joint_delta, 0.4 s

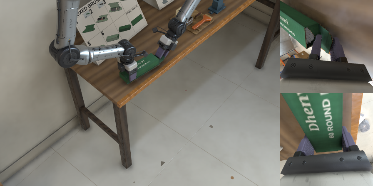R joints 2 24 -90 92 2 -68 -4, 58 -69 45, 0 0 -100, 100 5 0, 62. L joints -3 42 -85 85 -6 -3 -83, 45 152 34, 4 -64 -77, -5 77 -64, 25. Torso joints 667. Base. Camera 1086 -693 1378, -52 35 -78, 59 81 -3

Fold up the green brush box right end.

R500502500502500503500490 L502490498488500503502500
